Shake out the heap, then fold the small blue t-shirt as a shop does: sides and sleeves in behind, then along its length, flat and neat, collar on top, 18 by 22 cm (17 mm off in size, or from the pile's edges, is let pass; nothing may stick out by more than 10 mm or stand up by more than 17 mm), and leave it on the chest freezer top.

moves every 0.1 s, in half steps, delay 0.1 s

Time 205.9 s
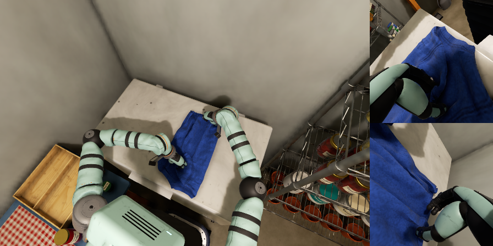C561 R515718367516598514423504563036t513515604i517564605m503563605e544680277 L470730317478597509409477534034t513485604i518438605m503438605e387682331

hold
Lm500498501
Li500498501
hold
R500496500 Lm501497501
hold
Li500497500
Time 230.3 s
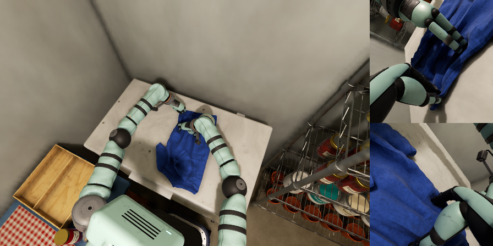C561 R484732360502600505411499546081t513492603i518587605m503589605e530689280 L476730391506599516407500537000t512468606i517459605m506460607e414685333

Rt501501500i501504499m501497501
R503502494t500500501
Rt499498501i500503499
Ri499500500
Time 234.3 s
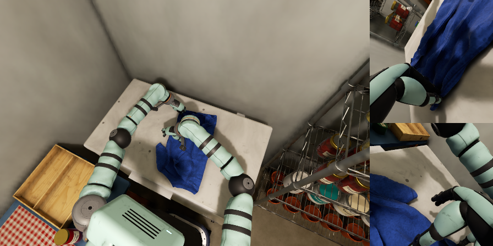C561 R468713344502600501409501542081t513489603i518589604m504589605e535682280 L476730391506599516407500537000t512468606i517459605m506460607e414685333

R494500492t500506501i500496501m500496500
R487502485t500511501i500491501m500490500
R477504478500498500500t500513501i500488501m500488500
R469508474i500488500m500488500
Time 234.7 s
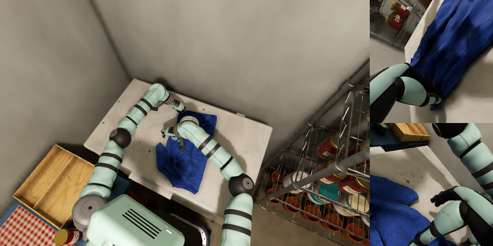C561 R467714343502600501409501542078t513494604i518584605m504585605e535683280 L476730391506599516407500537000t512468606i517459605m506460607e414685333

R467510471499498501500t500507501i500490500m500489500
R467508471t500503499i500496500m500495500
R467508471t499502498i500497500m500496500
R468508470500498500500t500495499i500499500m500499500
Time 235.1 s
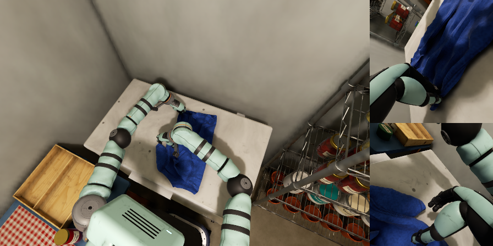C561 R460716337501600500409501541054t513505606i518571606m504572605e533685280 L476730391506599516407500537000t512468606i517459605m506460607e414685333

R468508470t500503500i500493500m500496500
R468508473499498501500t500503500i500499500m500499500
R474506478
R483504484t500499500i500502500
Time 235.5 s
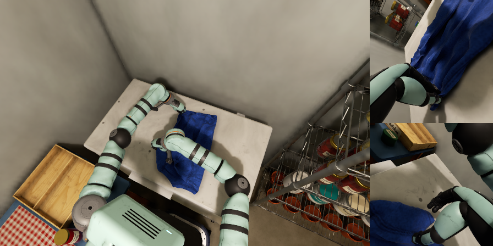C561 R452719331501600500408501540049t513506605i518567606m504569605e531686281 L476730391506599516407500537000t512468606i517459605m506460607e414685333

R491500489500498500500t500502500i500501500
hold
hold
hold
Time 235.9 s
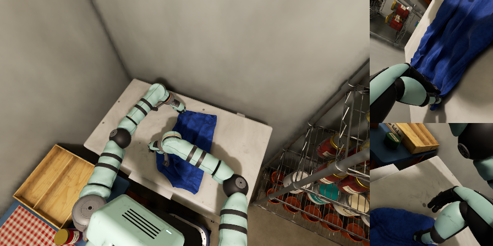C561 R450720329501600500408501539048t513509605i518569606m504569605e530687281 L476730391506599516407500537000t512468606i517459605m506460607e414685333

R500502494500498500500
R497508492500494500500
R495516490500490500500
R495522490500488500500
R497524492500490500500
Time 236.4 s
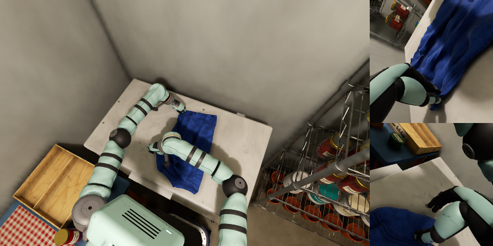C561 R449722328501600500406501535048t513509605i518569606m504569605e530688281 L476730391506599516407500537000t512468606i517459605m506460607e414685333

R500526494500494500500
R501526496500496500500
R501524496500496500500
R503520494
